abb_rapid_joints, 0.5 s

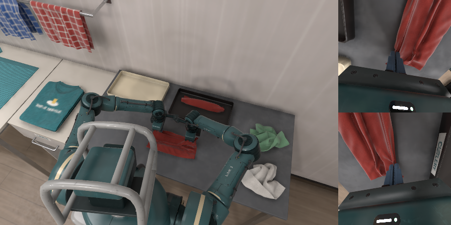R joints 92 21 -117 86 -86 65 -29, 487 -93 39, 0 -1 -100, 100 5 0, 2. L joints 88 21 -111 85 90 -68 -23, 488 82 41, 1 0 -100, -100 -6 -1, 2. Torso joints 449. Base. Camera -62 -192 1122, 52 21 -83, 33 -94 -3
T_ROB_R: MoveAbsJ [91.9,21.2,-116.5,85.7,-86.4,64.8,-29.5], vmax, fine, tool0;
T_ROB_R: g_MoveTo 1.9;
T_ROB_L: MoveAbsJ [88.4,21.3,-110.9,84.8,90.1,-68.2,-22.7], vmax, fine, tool0;
T_ROB_L: g_MoveTo 1.7;
Set_torso [448.9];
Set_base [0.0,0.0,0.0];

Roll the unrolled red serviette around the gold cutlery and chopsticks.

T_ROB_R: MoveAbsJ [95.1,23.4,-116.7,92.8,-88.5,64.9,-24.4], vmax, fine, tool0;
T_ROB_R: g_MoveTo 0.0;
T_ROB_L: MoveAbsJ [92.0,23.5,-112.1,92.3,88.7,-67.5,-17.4], vmax, fine, tool0;
T_ROB_L: g_MoveTo 0.0;
